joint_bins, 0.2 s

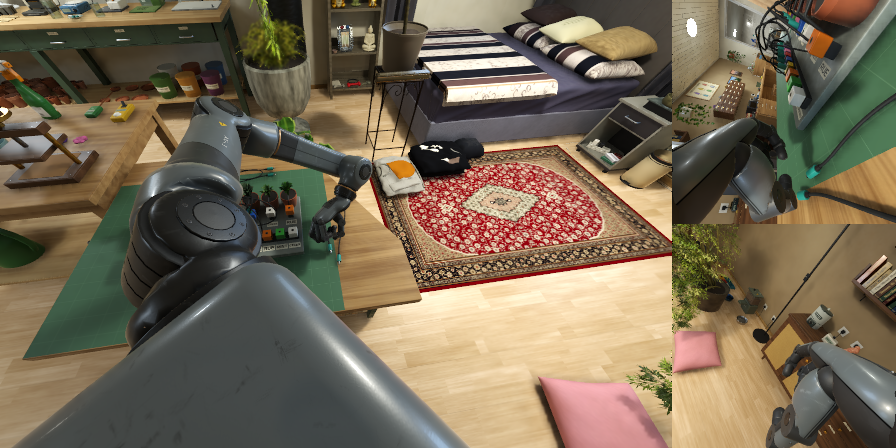R joints 135 94 -131 121 -90 106 -40, 391 -338 298, -1 0 -100, -20 -98 0, 28, tips 17 16 108, 27 77 109, 6 44 75, -13 40 67. L joints 53 73 -87 83 -63 103 -16, 342 298 51, -32 -48 -81, 92 -36 -15, 10, tips 17 -28 108, 26 -64 109, 6 -44 75, -13 -40 67. Torso joints 618. Base. Head 43 54. Camera 103 50 622, 42 40 -81, 68 -73 0

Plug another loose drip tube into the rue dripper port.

128 128 128 128 128 128 128 74 128 128 128 128 128 128 128 128 128 128 128 128 126 119 120 117 127 121 122 27 128 128 128 128 128 128 128 128 128 128 128 128 128 128 128 128 128 128
